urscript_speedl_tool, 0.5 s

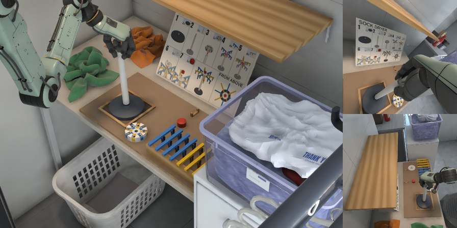R -221 1154 1580, 0 100 1, 100 0 -7, 15, tips 18 37 148, 31 73 150, 8 70 149, -14 51 68. Camera 1437, -2 68 73, 100 3 0

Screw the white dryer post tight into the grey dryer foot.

speedl(in_tool([0.000, 0.000, 0.000, 0.00, 0.00, 0.39]), a=5)
rq_move(213)
set_thumb([-0.008, -0.034, 0.010])
set_index([0.003, 0.020, 0.005])
set_middle([0.000, 0.015, 0.004])
set_ring([0.000, -0.003, 0.002])
